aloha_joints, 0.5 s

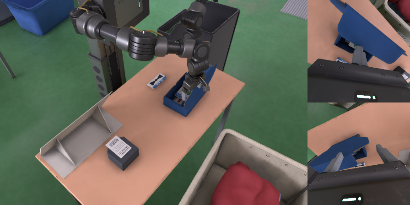R joints 100 11 -114 72 -70 23 -16, 597 -124 257, -8 8 -99, -21 -98 -7, 101. L joints 103 5 -115 101 -65 -1 24, 515 51 241, 17 0 -98, 32 -94 6, 0. Torso joints 857. Base. Camera 935 -927 1252, -36 51 -78, 82 57 -1
[1.804, 0.085, -2.004, 1.767, -1.135, -0.025, 0.427, 0.00, 1.753, 0.186, -1.995, 1.248, -1.215, 0.401, -0.282, 0.92, 0.857, 0.000, 0.000, 0.000]

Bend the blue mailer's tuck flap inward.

[1.844, 0.134, -1.964, 1.831, -1.146, 0.042, 0.409, 0.36, 1.754, 0.186, -1.993, 1.252, -1.216, 0.400, -0.279, 0.92, 0.857, 0.000, 0.000, 0.000]
